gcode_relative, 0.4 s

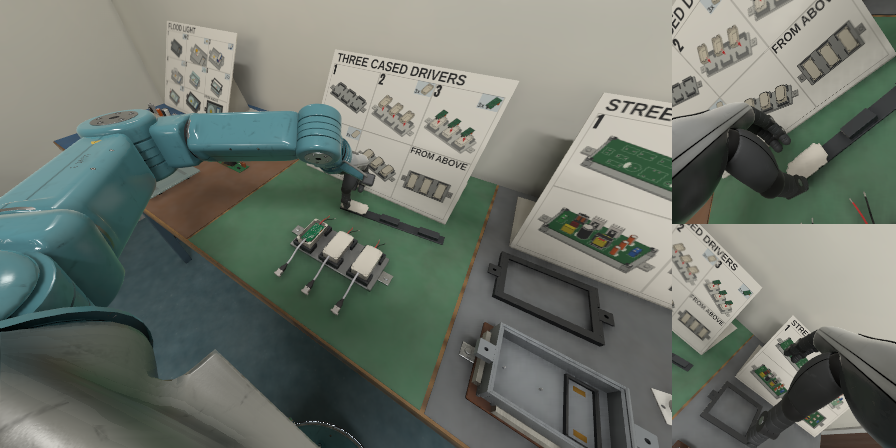R 535 -112 333, 0 0 -100, 100 0 0, 96, tips 15 -12 123, 21 106 124, 4 106 125. L 575 246 48, 3 0 -100, -99 -11 -3, 48, tips 15 -15 125, 22 -78 125, 4 -78 126. Base. Camera 201 44 411, 56 37 -74, 56 -83 0

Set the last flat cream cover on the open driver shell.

T2 G91 G1 X0.6 Y-4.5 Z-15.9 A0.0 B0.0 C0.0 S47.8
